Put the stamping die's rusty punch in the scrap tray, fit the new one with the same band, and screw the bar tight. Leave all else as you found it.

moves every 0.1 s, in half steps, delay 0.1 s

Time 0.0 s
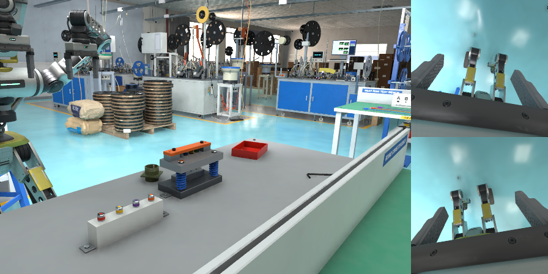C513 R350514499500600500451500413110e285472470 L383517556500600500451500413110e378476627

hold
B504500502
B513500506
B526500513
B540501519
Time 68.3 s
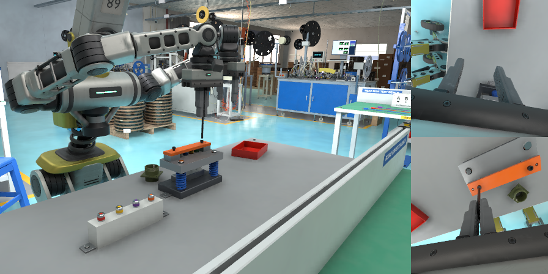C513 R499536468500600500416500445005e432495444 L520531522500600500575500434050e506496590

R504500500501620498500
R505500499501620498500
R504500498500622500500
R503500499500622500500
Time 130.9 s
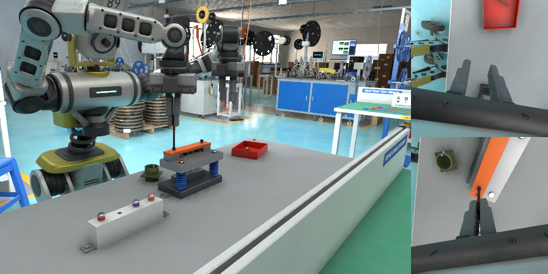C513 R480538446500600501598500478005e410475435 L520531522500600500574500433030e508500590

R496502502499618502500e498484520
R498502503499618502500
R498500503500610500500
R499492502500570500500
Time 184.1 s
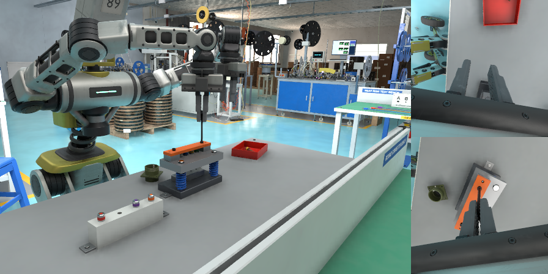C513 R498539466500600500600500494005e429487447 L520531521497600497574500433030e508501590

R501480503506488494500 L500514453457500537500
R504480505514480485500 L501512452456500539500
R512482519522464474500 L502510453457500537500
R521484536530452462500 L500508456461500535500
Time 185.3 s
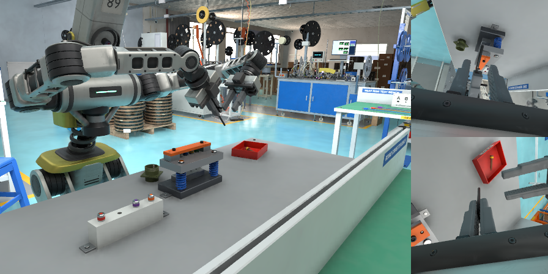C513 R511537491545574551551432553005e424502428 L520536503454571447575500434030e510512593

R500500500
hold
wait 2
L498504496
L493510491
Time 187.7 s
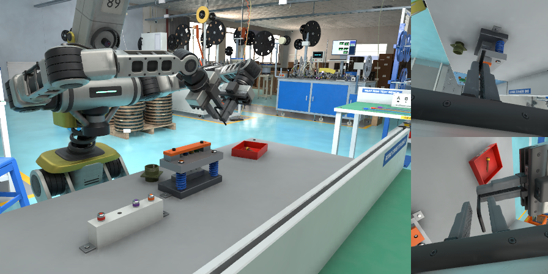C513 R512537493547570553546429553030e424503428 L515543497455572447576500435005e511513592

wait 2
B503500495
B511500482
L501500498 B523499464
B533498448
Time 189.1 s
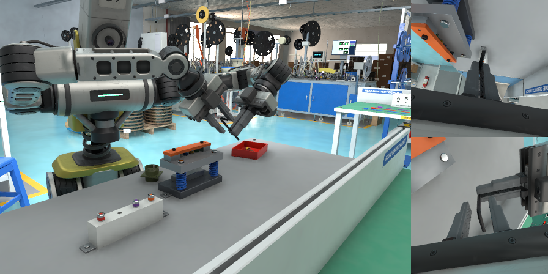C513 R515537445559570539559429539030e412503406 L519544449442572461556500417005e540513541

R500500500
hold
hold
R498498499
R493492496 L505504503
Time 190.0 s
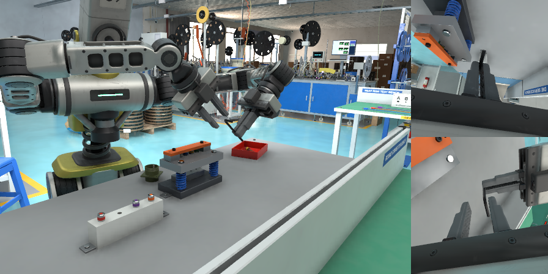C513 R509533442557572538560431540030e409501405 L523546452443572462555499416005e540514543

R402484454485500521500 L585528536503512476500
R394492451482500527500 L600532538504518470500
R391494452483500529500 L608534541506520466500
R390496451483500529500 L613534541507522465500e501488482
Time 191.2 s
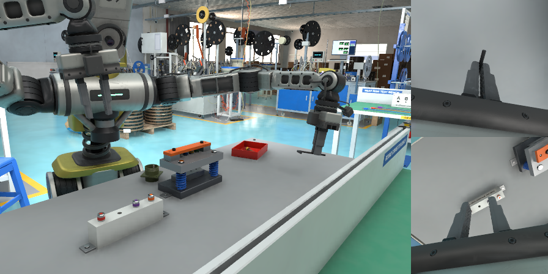C513 R444527413511599507583487555030e368487403 L586565476486599491509493401005e541513530

R449496477491500515500 L550570518511518481500
R475498487 L525566508507510488500
L512552503
L503532499
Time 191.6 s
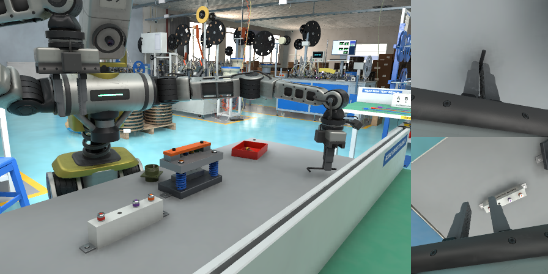C513 R432526408501600500584499555030e362487403 L598580481500600500496500400005e542518526

L501516498
L498506499500502500500
hold
L500500500500500500500
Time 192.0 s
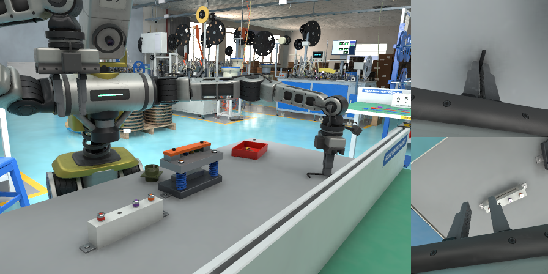C513 R432526408500600500583500555030e362487403 L598583481500600500495500400005e542520525

hold
L500500500500500500525
hold
hold
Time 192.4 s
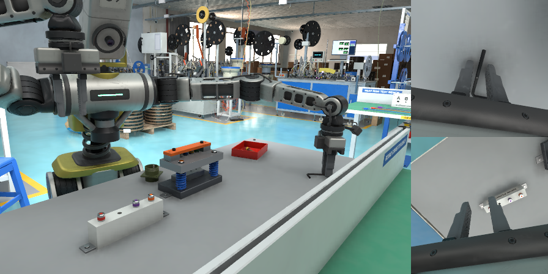C513 R432526408500600500583500555030e362487403 L598583481500600500495500400030e542520525

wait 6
L499500502
hold
hold
hold
L500486500
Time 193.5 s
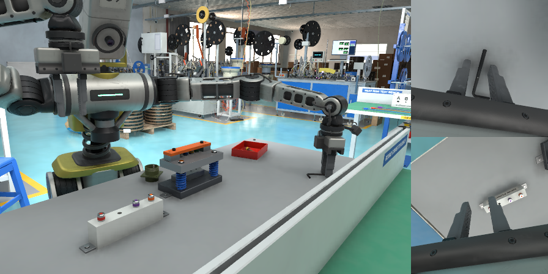C513 R432526408500600500583500555030e362487403 L598583481500600500495500400030e542520526

L500468500
L494440499
L487420499
L478412501
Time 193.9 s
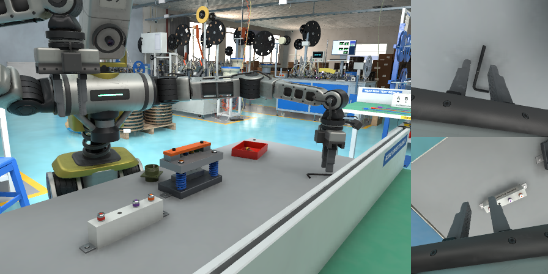C513 R432526408500600500583500555030e362487403 L598579481500600500495500400030e542517527

L474416501
L478436501
L483458501e497478510
L492482502
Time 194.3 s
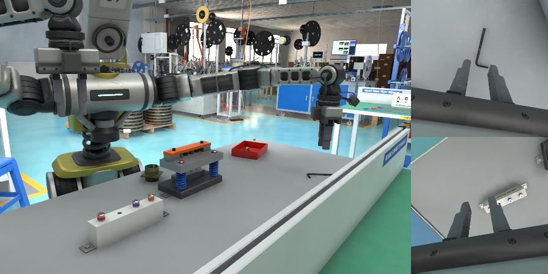C513 R432526408500600500583500555030e362487403 L593559481500600500495500400030e541511531

hold
L500500500
hold
hold
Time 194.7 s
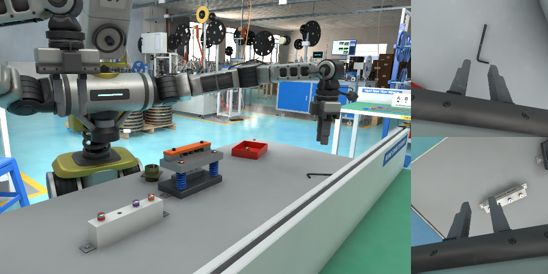C513 R432526408500600500583500555030e362487403 L592557481500600500495500400030e540509532

hold
hold
hold
hold
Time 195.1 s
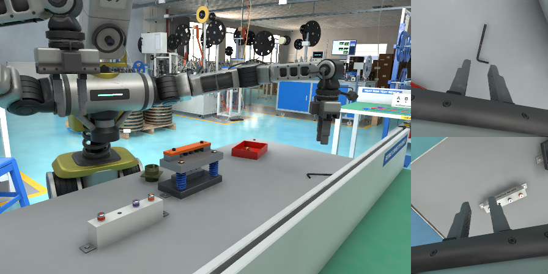C513 R432526408500600500583500555030e362487403 L591557481500600500495500400030e540509532

hold
hold
hold
hold
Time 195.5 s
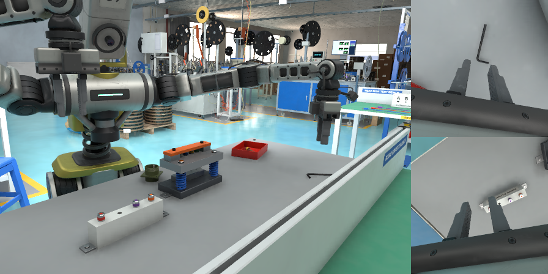C513 R432526408500600500583500555030e362487403 L591557481500600500495500400030e540509532

done
